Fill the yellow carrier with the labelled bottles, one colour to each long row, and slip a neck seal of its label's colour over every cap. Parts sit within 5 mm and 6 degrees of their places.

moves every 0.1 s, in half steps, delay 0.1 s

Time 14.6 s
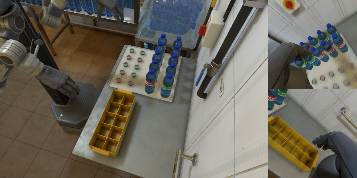C556 R426662354500600500598500480096t515488623i521606624m504606625r487607622l472604602e345663363 L472640442500600501402500520096t515512623i521394624m504394625r487393622l472396602e391643458

B538447461
B537450463
B534454465
B530459469
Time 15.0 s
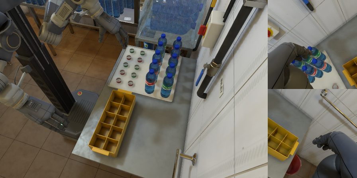C556 R422662319500600500595500468096t515488623i521606624m504606625r487607622l472604602e342663338 L478641401500600501405500532096t515512623i521394624m504394625r487393622l472396602e400643427

B526465473
B522471478
B516479484
B510487490
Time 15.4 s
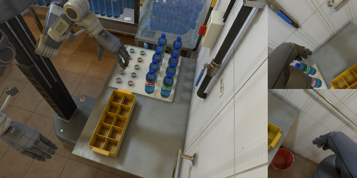C556 R417662297500600500592500461096t515488623i521606624m504606625r487607622l472604602e338663321 L478641374500600501408500539096t515512623i521394624m504394625r487393622l472396602e403643405

B504494496
hold
hold
hold
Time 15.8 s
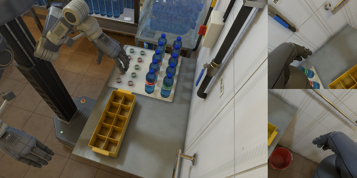C556 R416661295500600500592500460096t515488623i521606624m504606625r487607622l472604602e337662317 L478640371500600501408500540096t515512623i521394624m504394625r487393622l472396602e404643400

hold
hold
hold
hold
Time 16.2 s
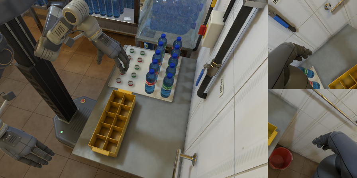C556 R416662294500600500592500460096t515488623i521606624m504606625r487607622l472604602e337663317 L479641370500600501408500540096t515512623i521394624m504394625r487393622l472396602e404643400

hold
hold
hold
Lr500501500
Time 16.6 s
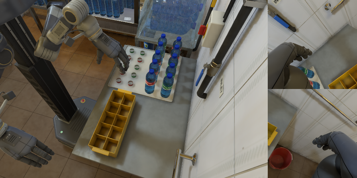C556 R416661294500600500592500460096t515488623i521606624m504606625r487607622l472604602e337663317 L478640371500600501408500540096t515512623i521394624m504394625r487393622l472396602e404643400

Li501500500m501500500r500518501l500505503
Li502500500r501548490l503533506
Li502500500m502500500r502562461l507560489
Lr502543450l507556460
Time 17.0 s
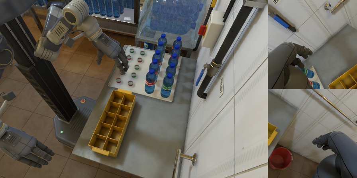C556 R416662294500600500592500460096t515488623i521606624m504606625r487607622l472604602e337663317 L478640371500600501408500540096t515512623i522395624m505394625r488430617l474419609e404643400

Lr501516459l502528455
hold
Lr500500494l501500492
Lr501500498l501500498
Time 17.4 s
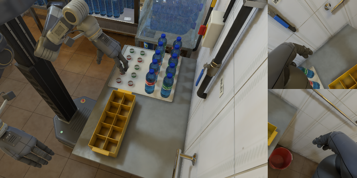C556 R416662294500600500592500460096t515488623i521606624m504606625r487607622l472604602e337663317 L478640371500600501408500540096t515512623i523394624m506394625r489460568l478461563e404643400

L502496503l501500498
L507490505496498498500r500500499
L517482506494496494500l500500498e519506501
L529474506492496491500e533510502
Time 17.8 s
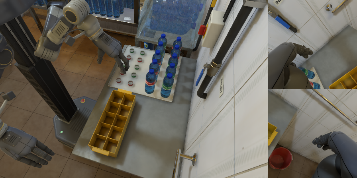C556 R416662294500600500592500460096t515488623i521606624m504606625r487607622l472604602e337663317 L480639371502600499408502539096t515512623i523394624m506394625r490460567l479461561e404643400

L539466507489494488500e543510503
L545458511487494485500e552514507
L551452512486494480500e562516511
L554448513485492479500e569518515
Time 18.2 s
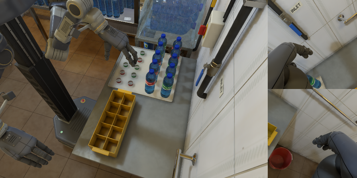C556 R416662294500600500592500460096t515488623i521606624m504606625r487607622l472604602e337663317 L490631372512599491407515535096t515512623i523394624m506394625r490460566l479461560e414645400

L555446515484494477500e574516520
L554446517486496476500e581516527
L554448517488496475500e586518536
L551456517490498475500e589518546
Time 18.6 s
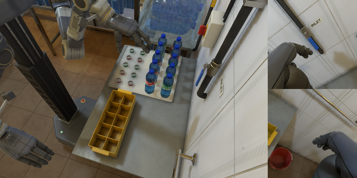C556 R416662294500600500592500460096t515488623i521606624m504606625r487607622l472604602e337663317 L503619374530594482410534528096t515512623i523394624m506394625r490460566l479461560e430648405

L548468516494500478500e589518555
L546480515496502481500e587518563
L544498516500504484500e583518572
L542518517505504488500e578520582
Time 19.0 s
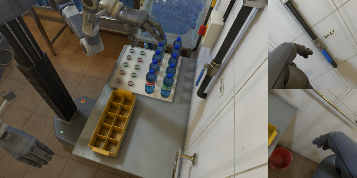C556 R416662294500600500592500460096t515488623i521606624m504606625r487607622l472604602e337663317 L514613376545587480417549527096t515512623i523394624m506394625r490460566l479461560e450652417

L541536518506506494500e570516589
L538554522509506499500e561516594
L537570527510504506500e553512596
L535588533511504512500e543514598
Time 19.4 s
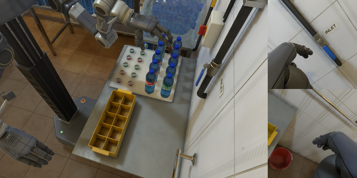C556 R416662294500600500592500460096t515488623i521606624m504606625r487607622l472604602e337663317 L524623380547587484420550533096t515512623i523394624m506394625r490460566l479461560e465656436

L531598542512502516500e533512597
L526606549510500522500e523512595
L519608553510498525500e515510590
L511608558510498525500e508510586
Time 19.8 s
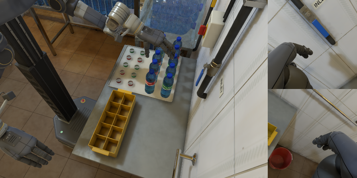C556 R416662294500600500592500460096t515488623i521606624m504606625r487607622l472604602e337663317 L530646390534594492414535537096t515512623i523394624m506394625r490460566l479461560e473659458

L506604561508496526500e501510578
L500596560506494527500e499506570
L495588556503494526500e496504560
L492576551504494523500e493504552
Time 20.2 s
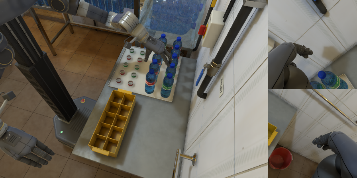C556 R416662294500600500592500460096t515488623i521606624m504606625r487607622l472604602e337663317 L530669403516599498408515535096t515512623i523394624m506394625r490460566l479461560e473661476

L491564544502494520500e494502541
L490550538502494515500e493502532
L491534528502496511500e494502522
L493520516500498507500e497500511
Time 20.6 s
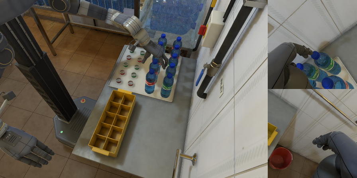C556 R416661294500600500592500460096t515488623i521606624m504606625r487607622l472604602e337663317 L528683412502600500405502531096t515512623i523394624m506394625r490460566l479461560e472662486

L496508509500498504500
hold
L498498501
hold
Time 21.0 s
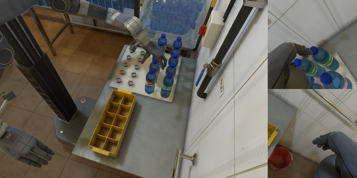C556 R416662294500600500592500460096t515488623i521606624m504606625r487607622l472604602e337663317 L527685413499600500405499530096t515512623i523394624m506394625r490460566l479461560e471662488

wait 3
L498498504
hold
L498498504
hold
hold
L499498503499504498500t500495501i500509501m500506500
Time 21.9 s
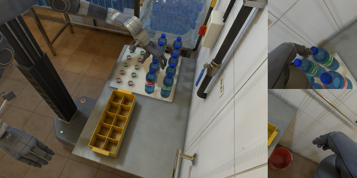C556 R416662294500600500592500460096t515488623i521606624m504606625r487607622l472604602e337663317 L527684413500600500405500530096t515512623i523394624m506394625r490460566l479461560e471662488

L499498503499506498500t500488501i500515501m500512500
L498500504500508500500t500488501i501514500m500512500
L499500503500508500500t500487500i501511500m500512500
L499500503500508500500t500488500i500512500m500512500
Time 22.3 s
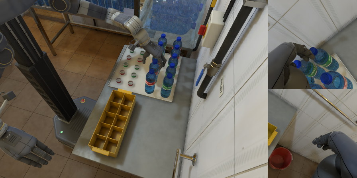C556 R416662294500600500592500460096t515488623i521606624m504606625r487607622l472604602e337663317 L527684413500600500406500535077t515500624i524410625m506406625r490460566l479461560e471663488

L499500503500510500500t500487500i500513500m500512500
L499500503500510500500t500488500i500505500m500512500
L498500504500510500500t500496500i500504500m500505500
L497500502500510500500t500497500m500505500
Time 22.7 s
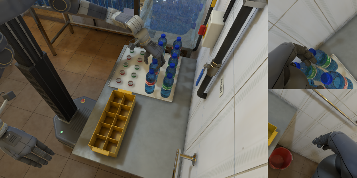C556 R416662294500600500592500460096t515488623i521606624m504606625r487607622l472604602e337663317 L527685413500600500409500542048t515485624i524422625m506421625r490460566l479461560e470663489

L498500501500508500500t500501500i500501500m500501500
L499502503498508501500t500492499i500504499m500505499r500500498l500499499
L499502503497510499500t500498500i500501500m500501500r500500499
L499504503499510498500t500493499i500504500m500504499
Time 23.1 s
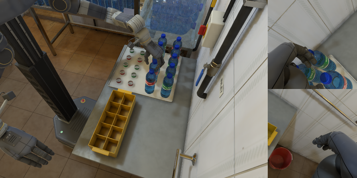C556 R416662294500600500592500460096t515488623i521606624m504606625r487607622l472604602e337663317 L527685413500600500412500548041t515481624i524425625m506425625r490460565l478461559e470663490

L498504504500510500500t500502500i500499500m500499500r500500501
L497506502500508500500
L498510501500508500500
L498514501500508500500
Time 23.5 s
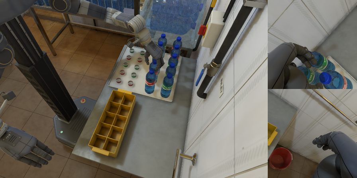C556 R416662294500600500592500460096t515488623i521606624m504606625r487607622l472604602e337663317 L527687413500600500416500554042t515482624i524425625m506425625r490460566l478460559e469664491

L499516503500506500500
L499510503
hold
hold
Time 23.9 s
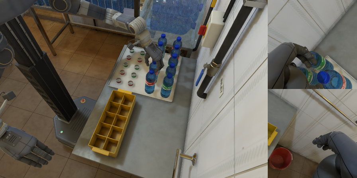C556 R416662294500600500592500460096t515488623i521606624m504606625r487607622l472604602e337663317 L527689413500600500418500557043t515482624i524425625m506425625r490460566l478460559e468665492

L498508504
L496520505e496506505
L498530504
L499534503
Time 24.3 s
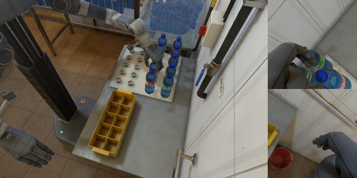C556 R416662294500600500592500460096t515488623i521606624m504606625r487607622l472604602e337663317 L527692413500600500418500557043t515482624i524425625m506425625r490460566l478460559e468666492

L499530503
L499520503t500496500i500503500m500503500
L497512502t500488500i500511500m500511500
Lm500511500
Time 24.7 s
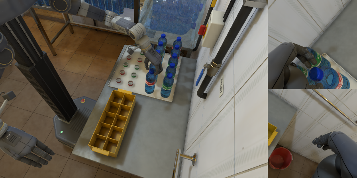C556 R416662294500600500592500460096t515488623i521606624m504606625r487607622l472604602e337663317 L527699413500600500418500557039t515480624i524427625m506426625r490460566l478460559e466669492

L499500503t500490500i500511500m500511500
Lt500495498i499502499m500501499
Lt502477492i498510497m500508496r500500498l501500498
Lt505461482i497517493m499515492r500500497
Lt505459480i497521492m499518491r500500497l501500497
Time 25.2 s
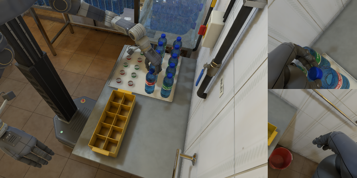C556 R416662294500600500592500460096t515488623i521606624m504606625r487607622l472604602e337663317 L527699413500600500418500557023t515472624i524434625m506435625r490460566l478460559e465670492

Lt506459479i497524491m499521490r500500497
L498492501r500500497l501500498
L498486501r500500497l500500498
L498468501t506459479r500500497l500500498
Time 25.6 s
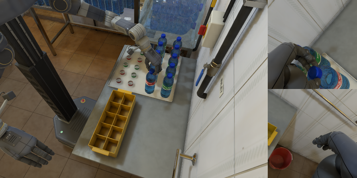C556 R416662294500600500592500460096t515488623i521606624m504606625r487607622l472604602e337663317 L527699413500600500418500557020t515470623i524434625m505436624r490460562l479460556e465670492

L497450502
L492428498500502500500t506461481m501519491r500499497l500499498e524464498
L487418489500504500500t505462482i496523492m501518492l500499498e528458493
L476418475500506500500t505463483i496522492e529458483
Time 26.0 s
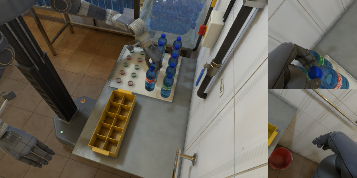C556 R416662294500600500592500460096t515488623i521606624m504606625r487607622l472604602e337663317 L527690413500600500418500558020t515470623i525434625m506436624r490460559l479460553e468665492

L463430459500510500500t505464483i496521492m498518491r500499499l500499499e526464473
L452450445500516500500t505466485i497520493m498517492l500499499e521474465
L442470432500518500500t505467486i497519493r500498499e516482460
L434486425500520500500m500516493e512490454
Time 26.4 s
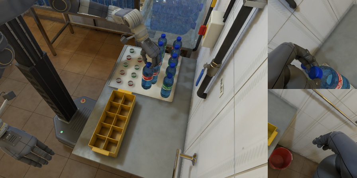C556 R416662294500600500592500460096t515488623i521606624m504606625r487607622l472604602e337663317 L520675404500600500423500564021t514471623i524434625m506435625r490459557l478459551e474658487

L433494423500520500500t505468487e510492453
L433496423498520501500e508492449
L433494423498522501500e505492444
L433496423500522500500e503492441
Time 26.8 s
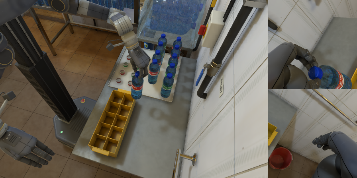C556 R416662294500600500592500460096t515488623i521606624m504606625r487607622l472604602e337663317 L505674386500600500434500575021t515471624i524434625m507435625r490458556l478458551e476656477

L433496423500520500500e502490439
L433496423498520501500e499488438
L433494423498520501500e495486436
L433494423500520500500e491486433
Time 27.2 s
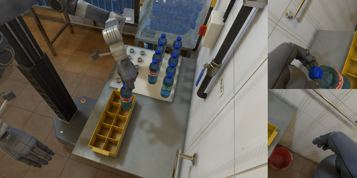C556 R416662294500600500592500460096t515488623i521606624m504606625r487607622l472604602e337663317 L491674368500600500447500585021t515471624i524434625m507435625r490458556l478458551e476654463

L433496423499522498500e488484431
L433496423497522499500e484484433
L433494423498520501500e479484431
L434494425500520500500e474480427
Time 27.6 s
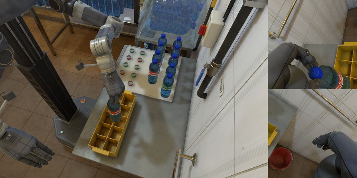C556 R416662294500600500592500460096t515488623i521606624m504606625r487607622l472604602e337663317 L476674350500600500461500592021t515471624i524434625m507435625r490458556l478458551e474650448

L435494427497520499500e472478431
L439496431497518499500t506467486
L446494439498516501500
L457494453498514501500
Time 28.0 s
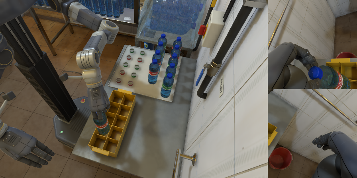C556 R416662294500600500592500460096t515488623i521606624m504606625r487607622l472604602e337663317 L462674333500600500476500597021t515471624i524434625m507436625r490458556l478458551e467646433

L468494468497510499500
L480494482499506498500
L489494493
hold
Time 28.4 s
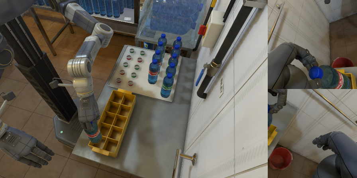C556 R416662294500600500592500460096t515488623i521606624m504606625r487607622l472604602e337663317 L455674324500600500484500599021t516471624i524434625m507436625r490458556l478458551e462644425

L498496504498500501500
hold
hold
L499498503
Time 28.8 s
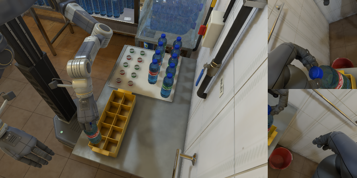C556 R416662294500600500592500460096t515488623i521606624m504606625r487607622l472604602e337663317 L455674324500600500484500599021t516471624i524434625m507436625r490458556l478458551e462644425

L501504502
L503512501
L503522501
L501538502
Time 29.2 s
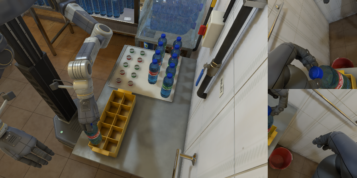C556 R416662294500600500592500460096t515488623i521606624m504606625r487607622l472604602e337663317 L455676323500600500484500599021t516471624i524434625m507436625r490458556l478458551e461645425

L501550502
L499556503e495522503
L499556503e495520503
L500548504
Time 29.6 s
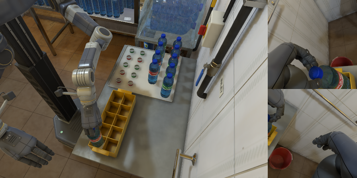C556 R416662294500600500592500460096t515488623i521606624m504606625r487607622l472604602e337663317 L456687323500600500484500599021t516471624i524434625m507436625r490458556l478458551e460650426

L498538504
L498522504
L498514504t502474491i498514495m499512495
L499506503t501491498i499505499m499504499
